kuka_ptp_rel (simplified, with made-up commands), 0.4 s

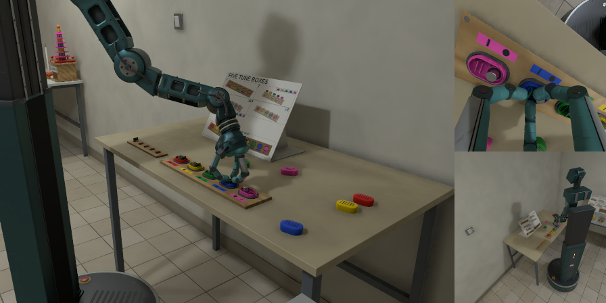R joints 1 21 54 -34 -52 -117, 524 -53 25, -2 3 -100, -67 75 4, 12, tips 0 -14 137, 12 7 137, -13 7 136. Torso joints 810. Base. Camera 552 -1157 495, -4 95 -32, 100 4 0

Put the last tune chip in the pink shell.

PTP_REL {A1 -2.55, A2 -1.93, A3 9.87, A4 1.04, A5 -9.60, A6 -2.91}
